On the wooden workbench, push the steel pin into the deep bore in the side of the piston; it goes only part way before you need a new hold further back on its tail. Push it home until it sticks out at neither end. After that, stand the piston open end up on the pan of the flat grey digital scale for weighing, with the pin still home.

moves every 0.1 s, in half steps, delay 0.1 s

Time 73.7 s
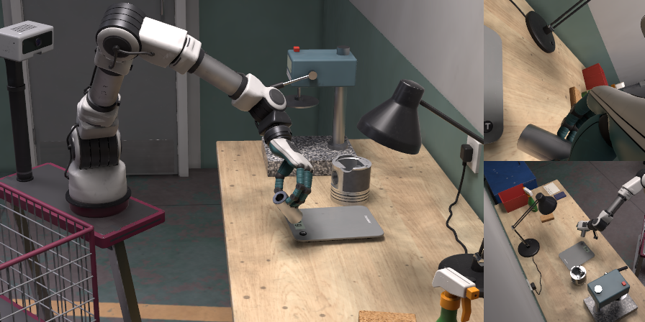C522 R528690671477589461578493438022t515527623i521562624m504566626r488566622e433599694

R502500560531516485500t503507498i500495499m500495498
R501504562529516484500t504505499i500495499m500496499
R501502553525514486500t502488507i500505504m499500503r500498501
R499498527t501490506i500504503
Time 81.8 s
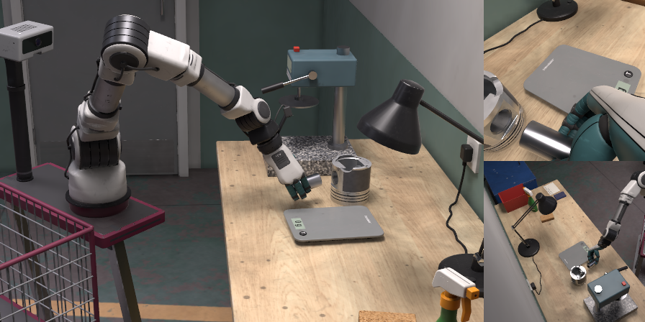C522 R541706729533577554541540418030t515523624i520568625m504568625r487567621e436604688

R529496513
R523496508500502500500
R517494507
R513492505
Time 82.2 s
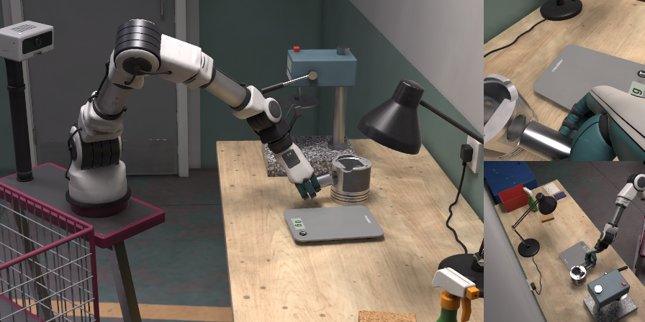C522 R548707731534577554539541417030t515523624i520568625m504568625r487567621e444607689

R510494503e513512493
R506496501
R504498502t500528491m500494499
R502500501
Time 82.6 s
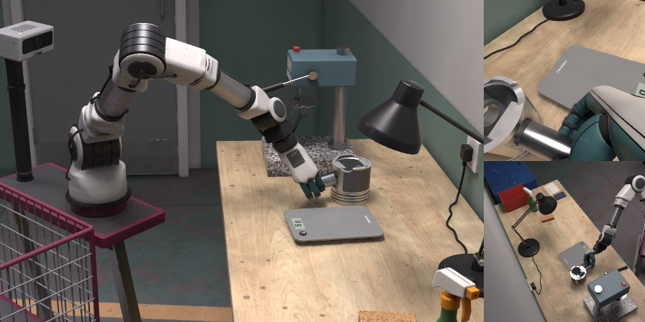C522 R550707732534577554539541417030t515523624i520568625m504568625r487567621e446609688

R502498501499500502500
R502494501498500508500
R504490502496500512500
R504488502494500515500
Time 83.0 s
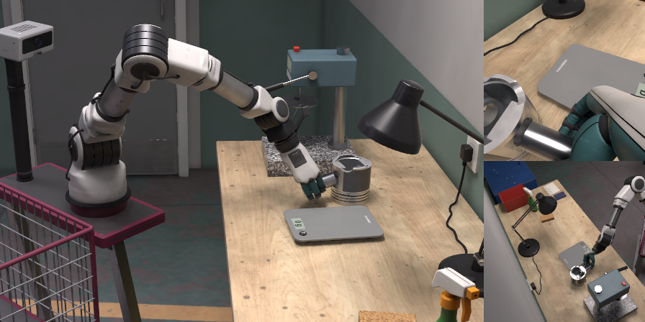C522 R550707732531579553537541417030t513523624i520568625m504569626r487568621e447609688

R504484502496500516500
R504484502495500518500
R505484503495500518500
R504484505496500516500
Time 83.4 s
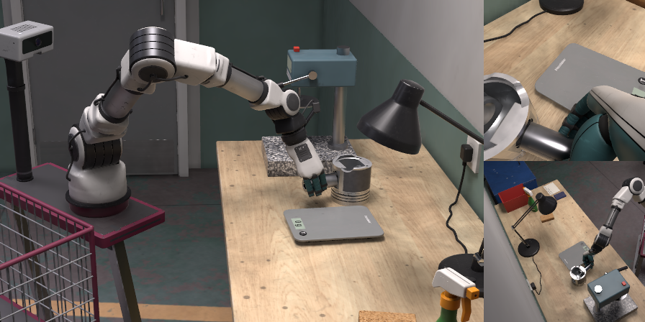C522 R551706732521584550532542415030t513523624i520568625m504569626r487568621e451611689

R504484505495500513500t504528491i501484495
R504486505496500512500
R505488503498498508500
R505490503
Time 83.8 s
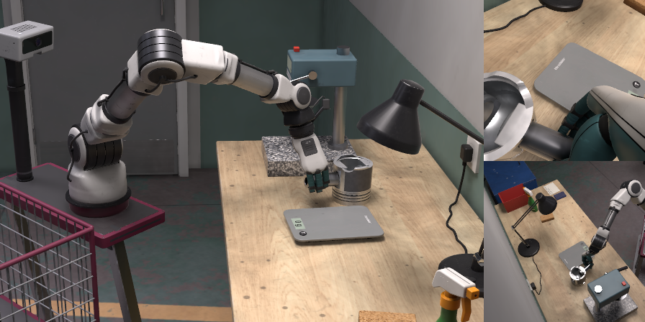C522 R552704733513587547527542414030t514524624i521568625m504568626r487568621e455612690

hold
R501492503500500500500
hold
hold
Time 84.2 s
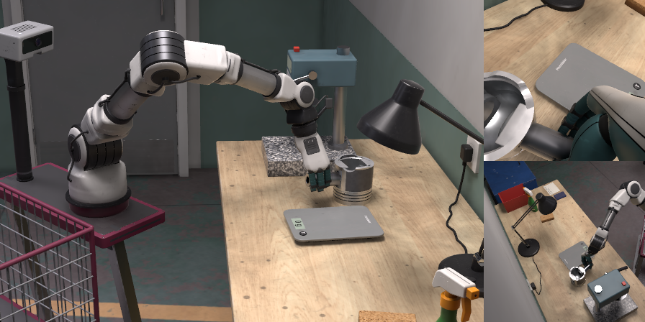C522 R552704733511588547527542414030t514524624i521568625m504568626r487568621e456613691

hold
R492494498501500498500
R486494497502500496500
R482498495505500487500
R483502493506500476500
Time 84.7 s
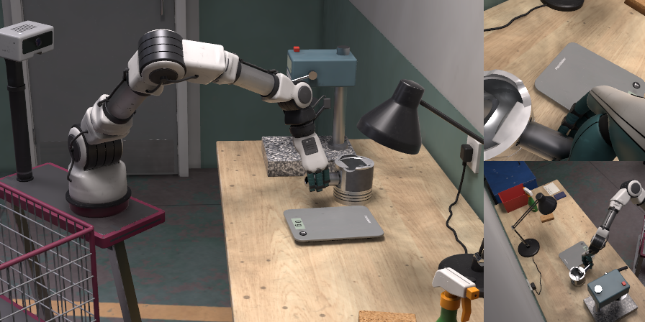C522 R551704733513587547528543414030t515524624i521568625m504568626r487567621e455612691

R483502493509500471500
R484502496509500471500
R486502497509500475500
R489500499507500483500
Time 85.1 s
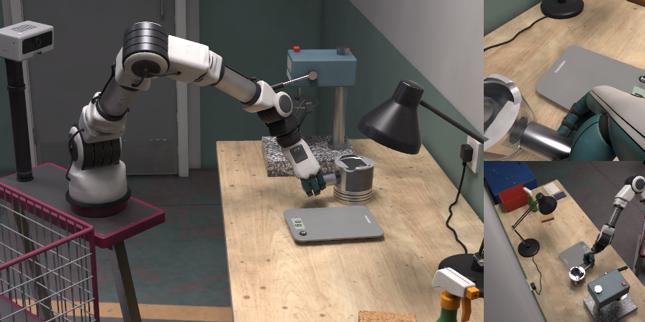C522 R549705732530580552537541417030t515524624i521568625m504568626r487567621e447608689

R493498496503500490500
Rm500493497
hold
R497494501
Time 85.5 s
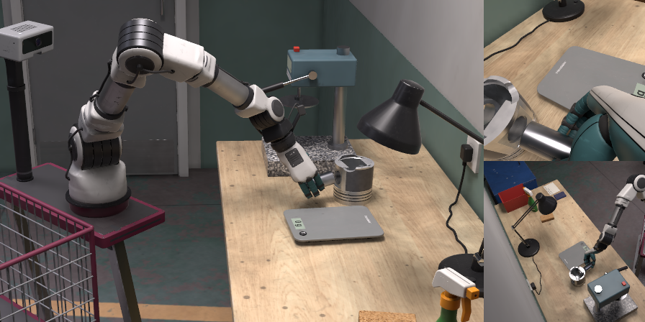C522 R549706732535577554540540418030t515524624i521568625m504568625r487567621e444607690

hold
hold
R504494502502502501500
R512494504501504503500
R513494505
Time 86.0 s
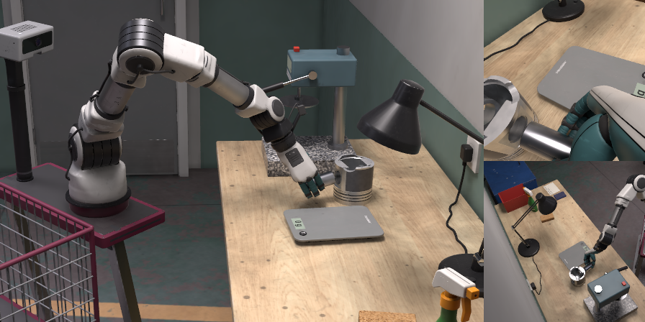C522 R549706732535577554539541417030t515524624i521568625m504568625r487567621e445607690

R512496504
R508496502
R504496500
R500498500
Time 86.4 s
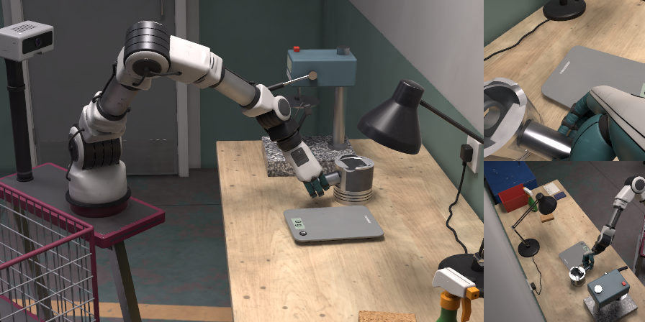C522 R552706733534577554537541417030t515523624i521568625m504568625r487567621e448608690

R498500499
R497502501
hold
R498498499
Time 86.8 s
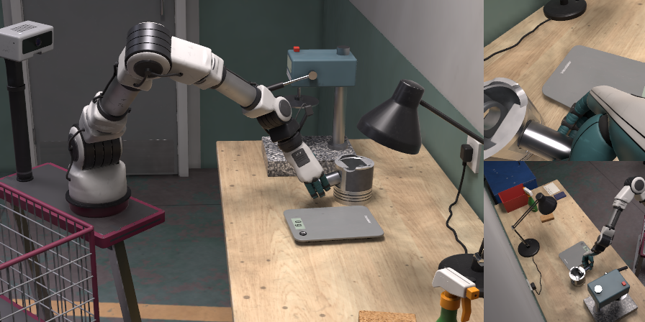C522 R553707733535577554538541417030t514523624i521568625m504568625r487568621e449609690

hold
hold
R497496501499500502500
hold
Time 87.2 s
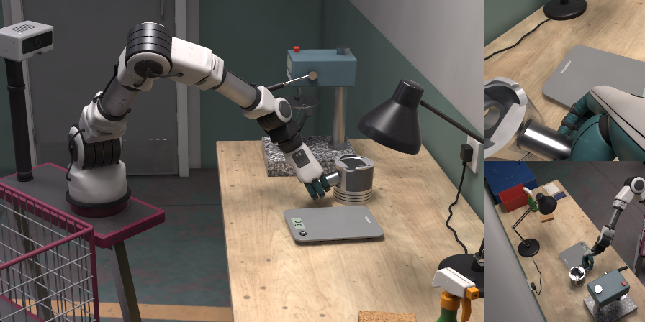C522 R553707733535577554538541417030t514523624i521568625m504568625r487568622e449609690

hold
R500492500497500505500t505528491r501494498
R502490501495500513500
R502488501495500518500
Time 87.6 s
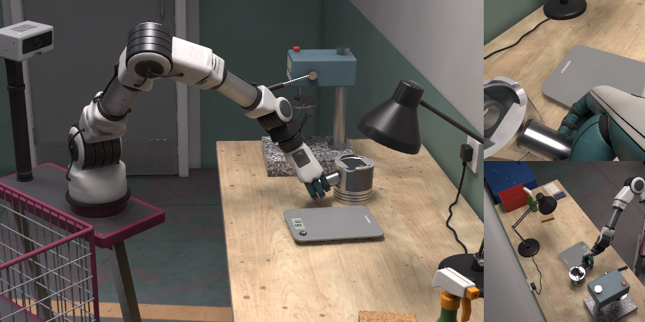C522 R553707733533578553537541417030t514523624i521568625m504568625r487568622e449609690

R502488501495500518500
R502488501495500518500
R502486501495500518500
R504486502494500515500
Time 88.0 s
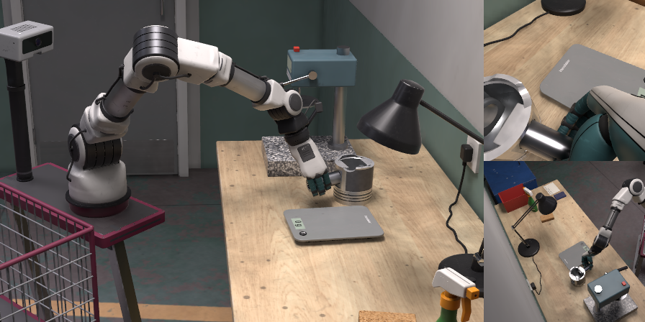C522 R553706733523583550532542415030t514523624i522567625m504568625r488568622e453611691

R505486503495500513500
R505488503495500513500
R504490502497500510500
R505492503499500506500
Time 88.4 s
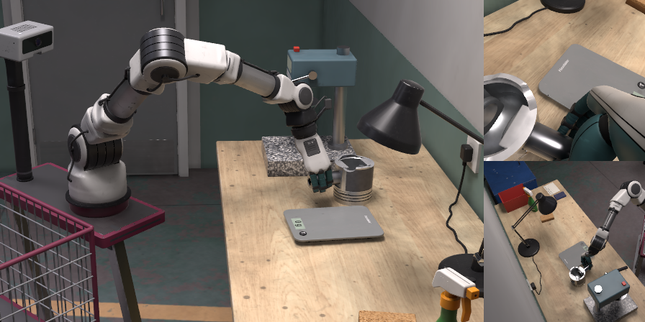C522 R554704733515587547528542414030t515523624i522568625m504568625r488568621e457612692

R506494501
R504496502
hold
hold
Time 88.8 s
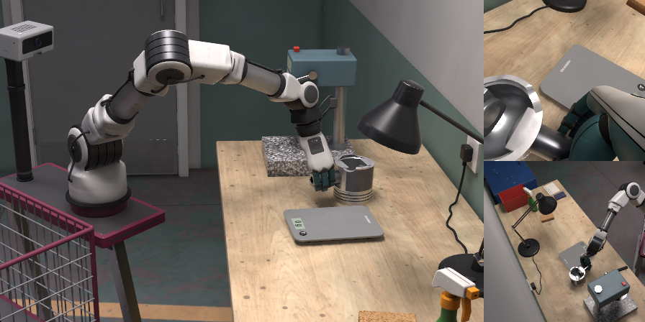C522 R555704734512588547527542413030t515523624i522568625m504568625r488568621e459613693

R498494499501502498500
R500494500502502496500
R502494501500500496500
R506494501
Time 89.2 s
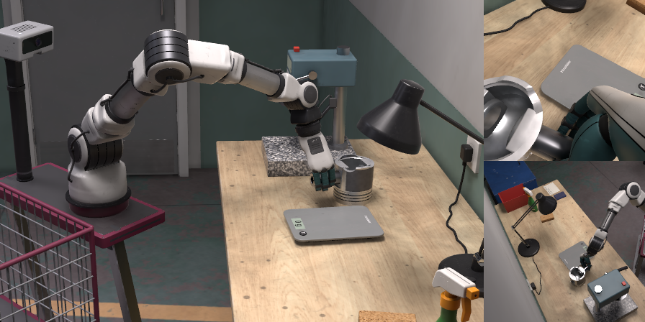C522 R556704734514587547527542414030t515523624i522568625m504568625r488567621e458613693

R510494503500500500500
R513494505
R518494505
R515494506
